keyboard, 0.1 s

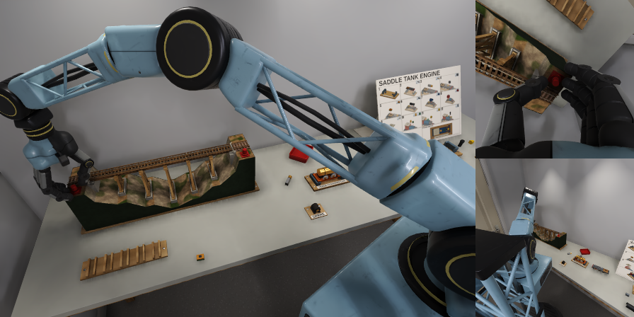R -499 536 538, 0 100 -1, -70 -1 -72, 26, tips 0 -25 175, 30 26 178, 0 24 177, -30 25 178. Camera 731, -2 65 76, 100 4 0

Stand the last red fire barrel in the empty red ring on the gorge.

> z5 middle 0 1 1
